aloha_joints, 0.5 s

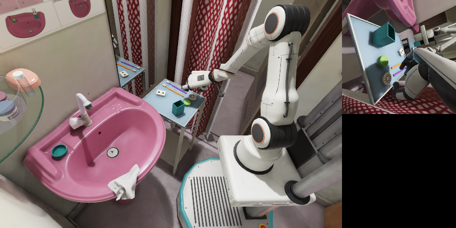R joints 83 28 125 -70 -39 9, 245 -526 757, -1 -46 -89, 100 -5 2, 33, tips 22 29 160, 23 104 161, 9 61 105, -14 57 93, -30 56 85. Torso joints 460. Base. Camera 478 379 1572, -8 -65 -75, -100 4 7
[1.444, 0.486, 2.178, -1.221, -0.672, 0.163, 0.24, 0.022, 0.029, 0.160, 0.023, 0.104, 0.161, 0.009, 0.061, 0.105, -0.014, 0.057, 0.093, -0.030, 0.056, 0.085, 0.460, 0.000, 0.000, 0.000]

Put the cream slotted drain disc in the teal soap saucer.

[1.458, 0.574, 2.142, -1.117, -0.674, 0.037, 0.24, 0.022, 0.029, 0.160, 0.023, 0.104, 0.162, 0.009, 0.061, 0.105, -0.014, 0.057, 0.093, -0.030, 0.056, 0.084, 0.460, 0.000, 0.000, 0.000]
